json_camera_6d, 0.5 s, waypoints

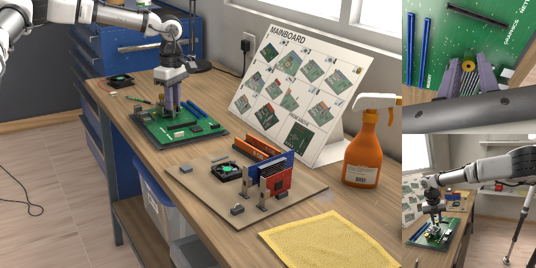R -82 -89 1297, 1 90 44, -55 37 -75, 24. Base. Camera 1363, -1 -90 -44
{"arm": {"position": [-0.082, -0.089, 1.297], "rotation": [0.836, 0.234, -0.496, -0.548, 0.373, -0.748], "gripper": 0.024}, "base": [0.000, 0.000, 0.000]}

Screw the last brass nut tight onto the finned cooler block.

{"arm": {"position": [-0.083, -0.090, 1.297], "rotation": [0.951, 0.127, -0.281, -0.309, 0.422, -0.853], "gripper": 0.024}, "base": [0.000, 0.000, 0.000]}
